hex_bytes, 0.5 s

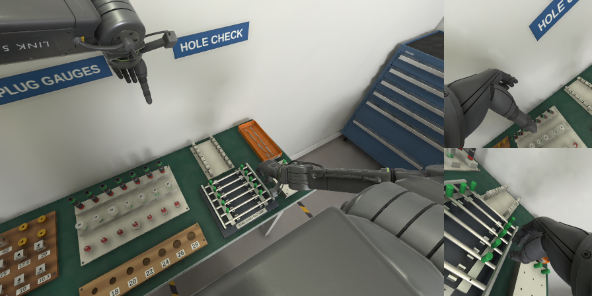R 155 653 371, -5 100 8, -50 -9 86, 15, tips 12 25 105, 20 53 105, 5 53 105, -8 34 55, -18 33 50. L -188 279 401, 0 100 0, 48 0 -88, 81, tips 13 10 103, 18 -89 104, 3 -90 105, -11 -90 102, -24 -88 86. Base. Head -29 52. Camera 1556, 0 79 62, 100 0 0

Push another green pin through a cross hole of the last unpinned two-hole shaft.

3E292688E84380680ECDB800800800800800800800800800800800800800800800800800800800800800000800800800800800800800800800800800800800800800800800800800800
